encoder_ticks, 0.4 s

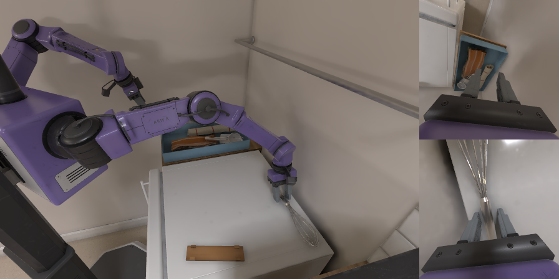R joints 104 36 -28 54 21 -55 -68, 428 -696 20, -15 -21 -97, -62 78 -7, 38. L joints 132 11 73 108 -52 -84 76, 431 -53 299, 42 -2 -91, 59 77 25, 36. Torso joints 814. Base. Camera -139 -676 644, 73 38 -57, 45 -89 -2
3232,2454,1728,2657,2287,1418,1278,38,3555,2171,2876,3274,1451,1090,2918,36,814,0,0,2048

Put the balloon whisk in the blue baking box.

3231,2455,1729,2655,2287,1416,1279,30,3555,2171,2876,3274,1452,1089,2918,36,814,0,0,2048
